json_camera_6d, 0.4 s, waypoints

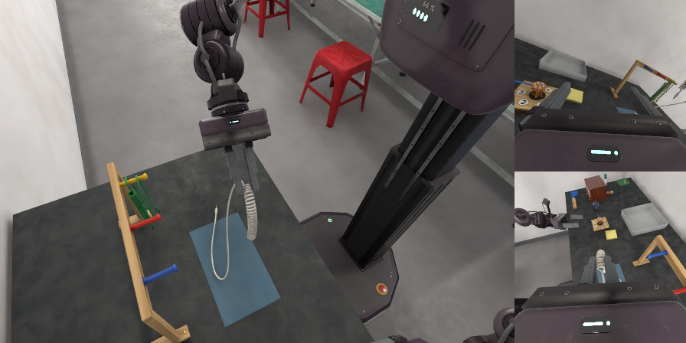R -18 24 502, 22 97 4, -96 22 -16, 15. L 180 360 473, -98 20 -7, -21 -94 25, 110. Base. Camera 777, 1 -61 -80
{"right": {"position": [-0.018, 0.024, 0.502], "rotation": [0.166, 0.002, -0.986, -0.962, 0.222, -0.161], "gripper": 0.015}, "left": {"position": [0.180, 0.360, 0.473], "rotation": [0.019, -0.265, -0.964, -0.212, -0.944, 0.255], "gripper": 0.110}, "base": [0.000, 0.000, 0.000]}

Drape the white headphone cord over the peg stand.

{"right": {"position": [-0.050, -0.007, 0.409], "rotation": [0.186, -0.051, -0.981, -0.944, 0.267, -0.193], "gripper": 0.000}, "left": {"position": [0.180, 0.360, 0.473], "rotation": [0.019, -0.266, -0.964, -0.212, -0.943, 0.256], "gripper": 0.110}, "base": [0.000, 0.000, 0.000]}
